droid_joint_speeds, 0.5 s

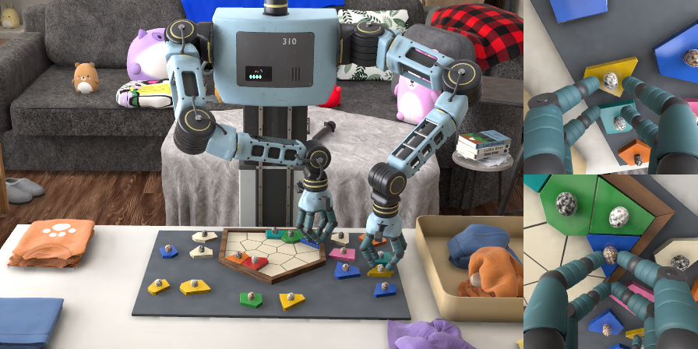R joints 55 -4 -106 89 50 -77 -20, 268 114 841, 6 4 -100, -53 85 0, 9, tips 19 -12 131, 19 13 131, -19 6 128, -19 -6 128. L joints 75 57 -117 105 -108 58 -53, 372 271 836, -7 2 -100, -30 -95 0, 22, tips 19 19 131, 19 -19 131, -19 -19 131, -19 19 131. Torso joints 811. Base. Camera 2037 26 1755, -92 -3 -39, -3 100 0

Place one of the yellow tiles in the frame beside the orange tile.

[0.01, 0.01, 0.00, 0.02, 0.00, -0.01, 0.01, 0.78, 0.000, -0.034, 0.006, 0.000, 0.044, 0.010, 0.000, 0.029, 0.009, 0.000, -0.029, 0.009, -0.01, -0.01, 0.00, -0.01, 0.00, 0.00, 0.00, 1.00, -0.002, -0.001, 0.000, 0.000, 0.002, 0.000, 0.000, 0.009, 0.000, 0.000, -0.009, 0.000, 0.000, 0.000, 0.000, 0.000]
